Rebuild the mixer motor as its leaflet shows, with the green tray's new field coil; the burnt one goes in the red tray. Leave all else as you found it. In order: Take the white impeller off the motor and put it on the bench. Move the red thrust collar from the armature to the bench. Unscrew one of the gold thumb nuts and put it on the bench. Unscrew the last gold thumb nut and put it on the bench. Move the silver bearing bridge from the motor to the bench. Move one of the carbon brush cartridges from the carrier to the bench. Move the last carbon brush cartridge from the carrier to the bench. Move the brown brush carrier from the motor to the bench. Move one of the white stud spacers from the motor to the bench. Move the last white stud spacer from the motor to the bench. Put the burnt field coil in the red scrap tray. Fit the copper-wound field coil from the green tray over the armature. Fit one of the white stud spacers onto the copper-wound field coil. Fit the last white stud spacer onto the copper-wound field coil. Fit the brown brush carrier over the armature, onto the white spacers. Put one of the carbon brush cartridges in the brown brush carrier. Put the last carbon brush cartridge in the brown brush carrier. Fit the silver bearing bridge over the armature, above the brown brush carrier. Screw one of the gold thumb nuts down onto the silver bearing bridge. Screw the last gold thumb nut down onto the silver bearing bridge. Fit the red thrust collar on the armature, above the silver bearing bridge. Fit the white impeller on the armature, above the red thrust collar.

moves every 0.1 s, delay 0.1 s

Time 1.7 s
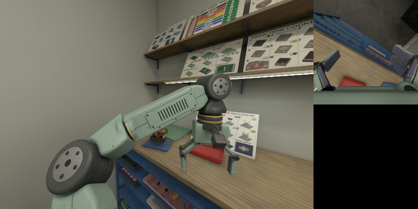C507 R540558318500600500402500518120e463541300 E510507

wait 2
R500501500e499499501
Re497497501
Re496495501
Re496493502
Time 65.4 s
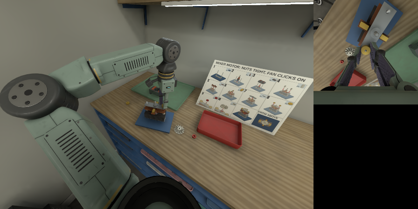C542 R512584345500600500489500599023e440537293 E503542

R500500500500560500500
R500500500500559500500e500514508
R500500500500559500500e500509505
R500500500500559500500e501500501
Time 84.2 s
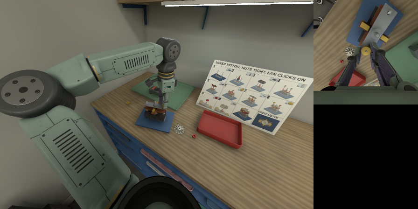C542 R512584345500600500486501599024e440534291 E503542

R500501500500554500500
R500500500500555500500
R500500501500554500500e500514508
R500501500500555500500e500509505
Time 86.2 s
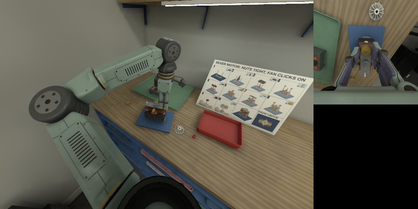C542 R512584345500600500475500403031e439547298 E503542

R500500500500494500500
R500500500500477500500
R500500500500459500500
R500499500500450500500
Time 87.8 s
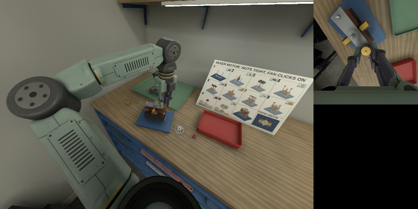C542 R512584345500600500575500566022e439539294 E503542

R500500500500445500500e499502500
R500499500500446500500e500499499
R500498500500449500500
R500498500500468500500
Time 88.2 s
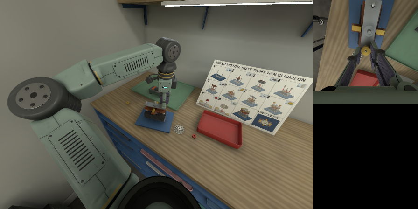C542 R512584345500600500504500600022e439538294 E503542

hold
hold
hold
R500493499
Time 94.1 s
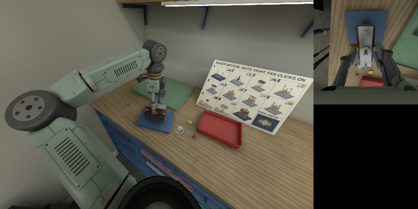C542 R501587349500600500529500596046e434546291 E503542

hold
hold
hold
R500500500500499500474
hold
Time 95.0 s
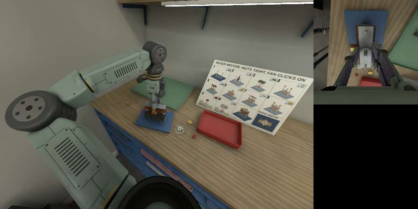C542 R501587349500600500528500596032e434546291 E503542

hold
hold
R500495500
R500488500
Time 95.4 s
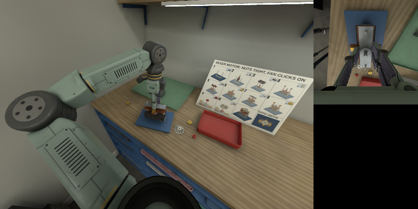C542 R501587349500600500528500596031e434546291 E503542

R500481500
R500478500
R497479504
R491484513
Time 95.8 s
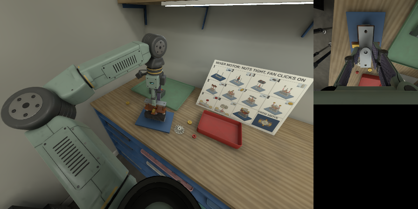C542 R501580349501600500528500596031e435543291 E503542

R484493524
R477504534
R473513540e504513514
R473519541e504516515
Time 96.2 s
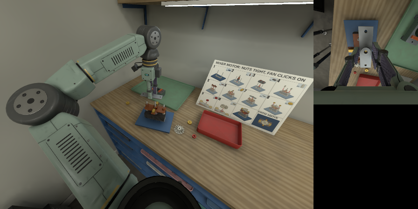C542 R494577358501600499528501596031e437542293 E503542

R474526538501500501500
R476531535
R479536532
R481541528
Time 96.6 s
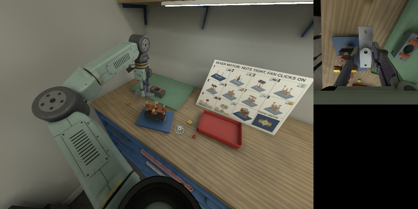C542 R483587374501600499528501596031e439549300 E503542

R486543522
R491541514
R494536508
R497529504
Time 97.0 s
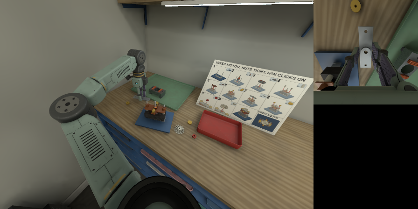C542 R477605384500600499528501596031e439558304 E503542

R499521502
R499514500
R500508500
hold
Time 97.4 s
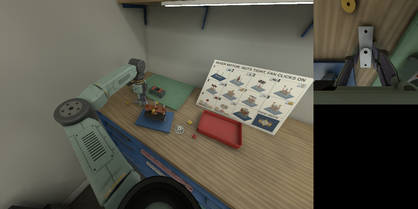C542 R476615385500600500528500596031e438563304 E503542

hold
R500501500500500500515
R500500500500501500510
hold
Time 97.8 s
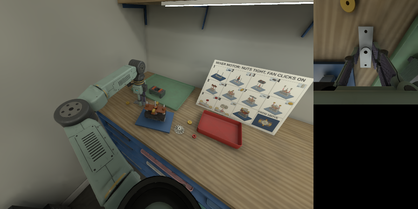C542 R476615385500600500528500596032e438563304 E503542

R500500500500500501500
hold
hold
R500499500
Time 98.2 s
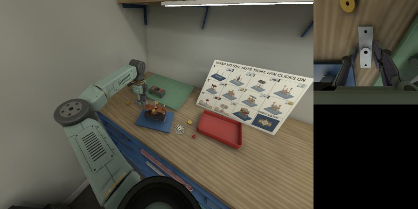C542 R476615385500600500529500596042e438563304 E503542

R500494500
R500490500
R500490500
R500493500
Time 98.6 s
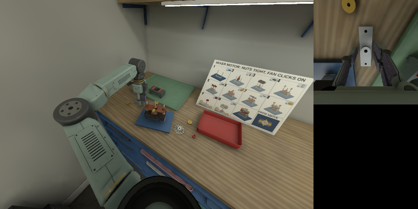C542 R476613385500600500529500596042e438562304 E503542

hold
hold
R500500500
hold
R500499500500501500482
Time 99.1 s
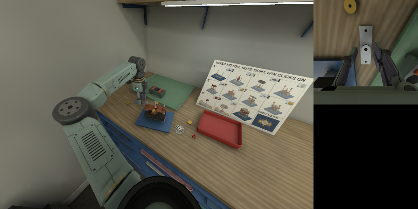C542 R476611385500600500529500596042e439561304 E503542

R502491498500508500500
R506482494500516500500
R514472485500527500500
R522465477500537500500
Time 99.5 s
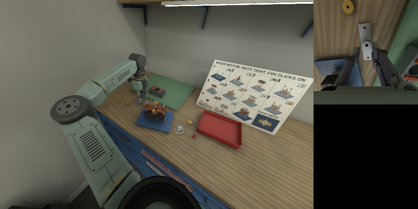C542 R478606383499600500544500590026e439559303 E503542

R527463472500542500500e500476491
R529465470499543500500e501477491
R530467469499543500500
R531469468499543499500
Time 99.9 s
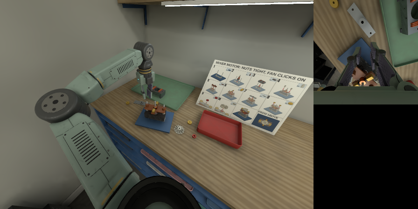C542 R490590371499600501588500547024e438550300 E503542

R527475472499539500500
R522479477499535500500
R517486483499528500500e504488498
R512491487499523500500e503487496
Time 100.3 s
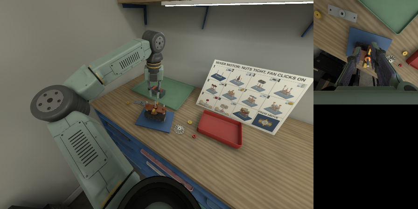C542 R500580360500600501600500493024e439547299 E503542

R507495492499517500500e502494499
R504498496499512499500
R502500499500507499500
R501500499
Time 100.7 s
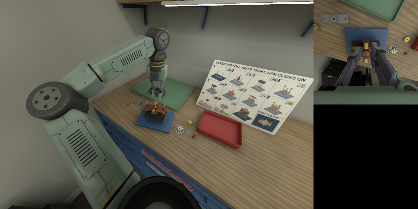C542 R503578357500600500596500470024e440544298 E503542

hold
hold
R500511500
R500522500499499500500
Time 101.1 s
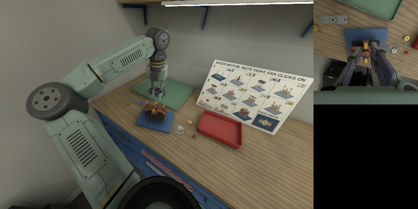C542 R503578357500600501595500470024e440544298 E503542

R500526500
R500522500500499500500
R500515500
R500508500
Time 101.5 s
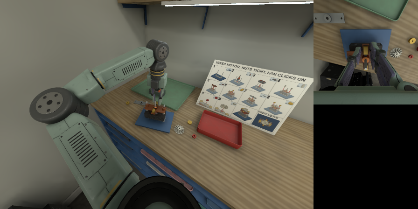C542 R503589357500600500596500471024e438549298 E503542

R500504500
hold
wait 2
R500499500500499500476
hold
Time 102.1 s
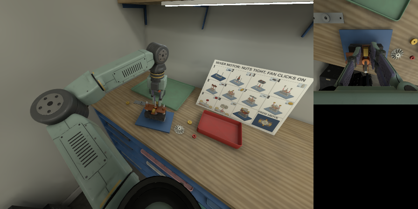C542 R503590357500600500596500471024e437550298 E503542

R500500500500500500500
hold
hold
hold
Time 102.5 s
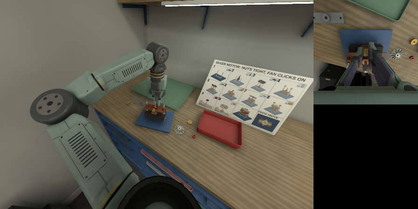C542 R503590357500600500596500471012e437550298 E503542

hold
hold
R500496500
R500489500
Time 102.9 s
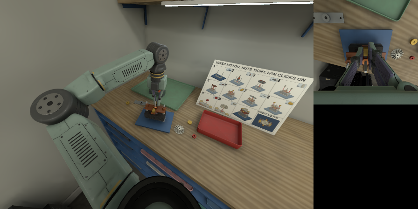C542 R503590357500600500596500471011e437550298 E503542

R507484499
R519484497
R533490496
R544497494
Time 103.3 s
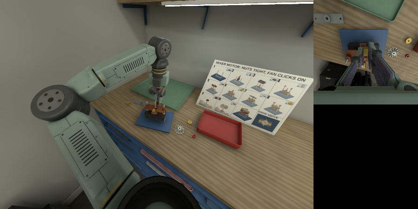C542 R507584356500600500596500471011e440546300 E503542

R549506493
R549516493
R542527494
R535537495
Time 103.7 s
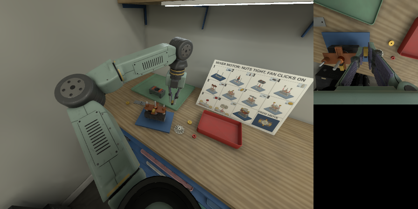C542 R526587354499600500596501471011e451543308 E503542

R525542497
R516543498
R507536499e501520508
R503529499
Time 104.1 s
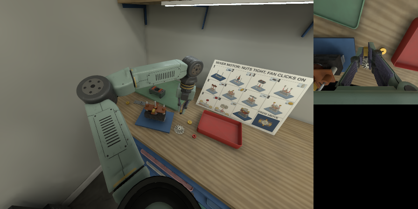C542 R538603352499600500596501472011e456549315 E503542

R501521500
R500514500
R500509500
hold
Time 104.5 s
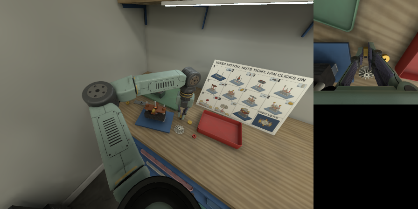C542 R539613352500600500596500471011e456555317 E503542

hold
R500502500500500500514
R500501500500500500513
hold
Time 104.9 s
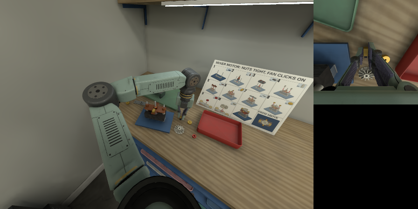C542 R539614352500600500596500471012e456555317 E503542

hold
hold
hold
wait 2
R500496500
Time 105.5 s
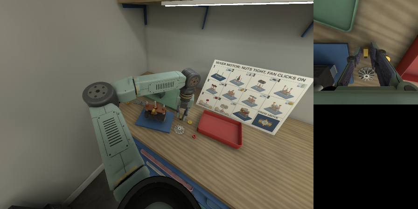C542 R539614352500600500596500471024e456555317 E503542

R500490500
R499479500
R497466499
R493456498
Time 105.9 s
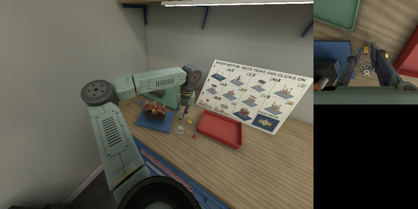C542 R539608352500600500596500471024e456553316 E503542

R488454497
R481456495
R473460493
R465465491
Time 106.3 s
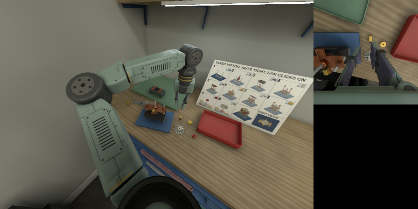C542 R532588350500600500596500471024e454544311 E503542

R459472489
R456482488
R454489488e471506473
R458495488e474509475
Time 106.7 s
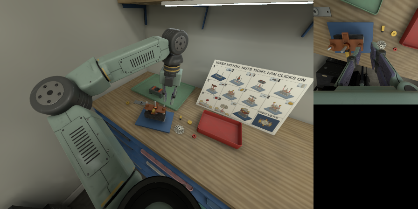C542 R515577345500600501596500471024e443541300 E503542

R466499491e480508479
R475502493
R482504495
R488504497
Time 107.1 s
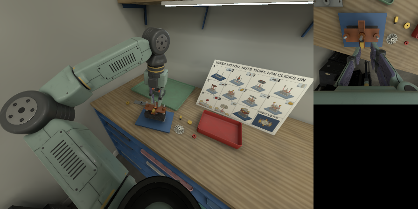C542 R501577341500600500596500471024e433545290 E503542

R493503498
R497502499
hold
hold
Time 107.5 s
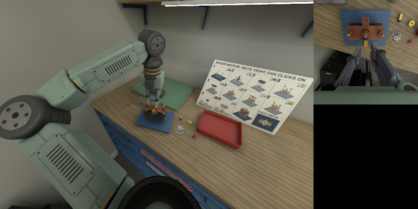C542 R499578341500600500596500471024e431546288 E503542

hold
R500511500e498497495
R500522500e497495491
R499525500e496500493
R500522500
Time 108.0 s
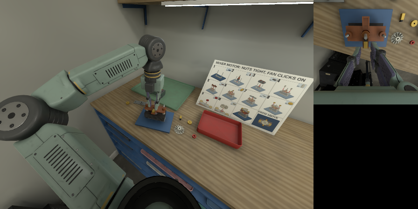C542 R499583341500600500596500471024e431545286 E503542

R500516500
R500508500
R500503500
R500501500
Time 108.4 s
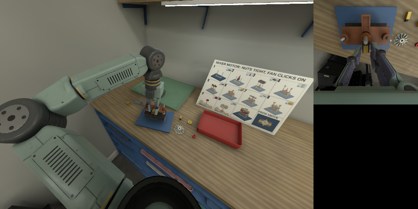C542 R498590341500600500596500471024e430547285 E503542

hold
hold
R500500500500501500476
hold
R500500500500500500500
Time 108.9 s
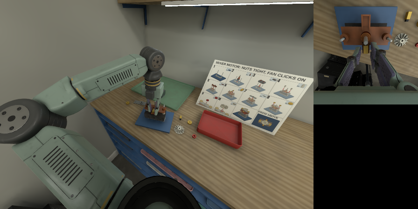C542 R498590341500600500596500471023e429547285 E503542

hold
hold
hold
hold
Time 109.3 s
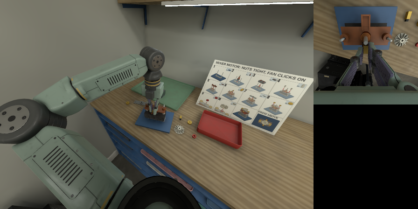C542 R498590341500600500596500471011e429547285 E503542

hold
R500496500
R500488500
R507486495500498500500
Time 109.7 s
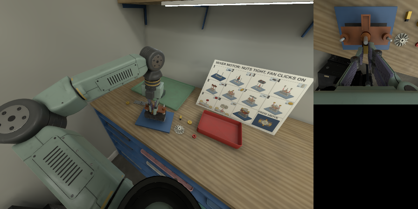C542 R498590341500600500596500471011e429547285 E503542

R518492486500494500500
R529501477500491500500
R538508470500490500500
R542513467500490500500e512490511
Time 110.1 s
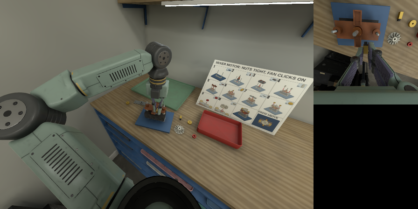C542 R505586335500600500598500478011e432542286 E503542

R542517467499491499500e513503521
R540522468499491499500e514508526
R539526468499491499500e517514532
R535530472500492499500e519512530
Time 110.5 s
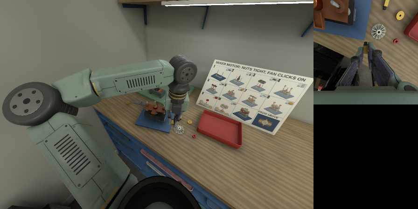C542 R523593321499600500600501493011e438541293 E503542

R529534477500493499500e519509525
R520532484500494499500e514517522
R511527492500496499500e507524518
R504521497500497499500
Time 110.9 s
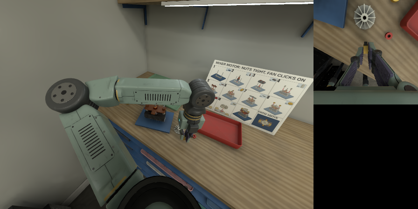C542 R536607311499600500600501504011e446547305 E503542

R501515499500499500500
R500508500
R500503500
hold
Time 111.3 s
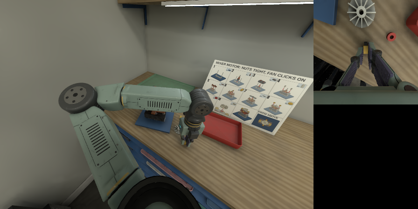C542 R537614310500600500600500506011e447551308 E503542

hold
R500500500500500500515
R500500500500500500511
hold
